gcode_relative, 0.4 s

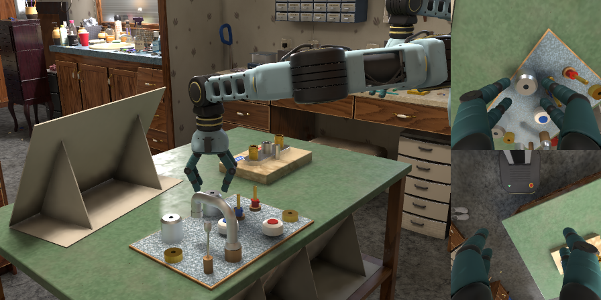R 343 61 1085, 0 0 -100, 0 100 0, 112, tips 19 -66 131, 19 66 131, -19 66 131, -19 -66 131. L 350 600 921, 0 0 -100, -50 -86 0, 47, tips 19 31 131, 19 -32 131, -19 -31 131, -19 32 131. Base. Camera -618 1008 1356, 86 -40 -32, -43 -90 -3

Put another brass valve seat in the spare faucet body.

T2 G91 G1 X-0.5 Y-0.6 Z-21.6 A-0.1 B0.0 C-0.5 S47.1
